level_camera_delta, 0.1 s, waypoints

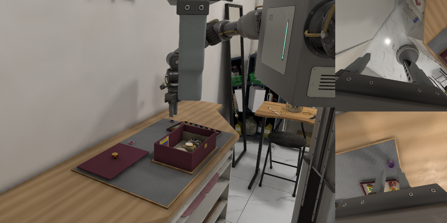R 39 493 1403, 0 100 0, 52 0 86, 32. L 24 60 304, 0 100 0, 4 0 100, 110. Base. Camera 552, 1 32 95, 100 -2 0

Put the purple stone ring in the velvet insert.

R494508505501501500500 L501501500 B500500500
